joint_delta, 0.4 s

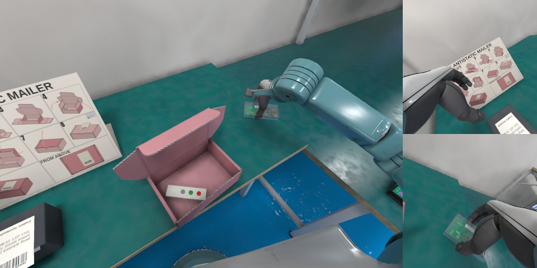R joints 42 52 -33 123 28 -94 69, 506 -304 154, 10 5 -99, 90 -43 7, 53, tips 15 10 125, 21 78 125, 4 78 125. L joints 64 129 -66 130 110 -29 17, 339 454 264, 16 -29 -95, -97 -21 -10, 66, tips 15 -6 124, 21 -87 125, 4 -87 125. Torso joints 299. Base. Head -14 52. Camera 144 -19 547, 60 -15 -78, -25 -97 0

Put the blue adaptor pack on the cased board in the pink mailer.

R501500499499500499499485t501515499i500491499m500495499 L500501500502499502502499t500500500i500500500m500500500 B496569386
